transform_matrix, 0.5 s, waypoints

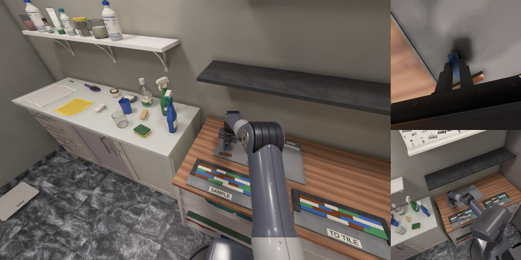R 630 247 848, 0 -1 -100, -7 -100 1, 15. Base. Camera 18 188 1535, 67 29 -69, 40 -92 0
matrix: 0.997 -0.073 -0.001 0.630 -0.073 -0.997 -0.007 0.247 -0.001 0.007 -1.000 0.848; gripper: 0.015
base: 0.000 0.000 0.000

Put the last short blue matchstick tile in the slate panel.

matrix: 0.898 -0.440 -0.003 0.571 -0.440 -0.898 -0.002 0.074 -0.002 0.004 -1.000 0.878; gripper: 0.000
